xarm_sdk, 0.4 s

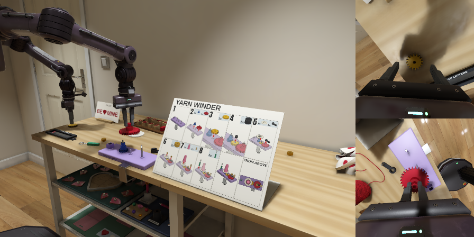R 391 -528 149, 0 0 -100, -89 46 0, 15. L 499 66 44, 0 0 -100, -57 -82 0, 84. Base. Camera -365 -1321 482, 78 56 -28, 58 -82 -2
right.set_servo_cartesian([390.6, -528.0, 149.1, 179.8, 0.1, -117.6])
right.set_gripper_position(119)
left.set_servo_cartesian([499.1, 66.1, 43.5, -179.8, 0.1, -34.7])
left.set_gripper_position(649)
base.move(0.0, 0.0, 0.0)

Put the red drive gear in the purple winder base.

right.set_servo_cartesian([365.5, -612.3, 138.9, 180.1, 0.0, -119.6])
right.set_gripper_position(66)
left.set_servo_cartesian([499.0, 65.9, 43.7, -179.9, 0.0, -34.7])
base.move(0.0, -0.1, 0.0)
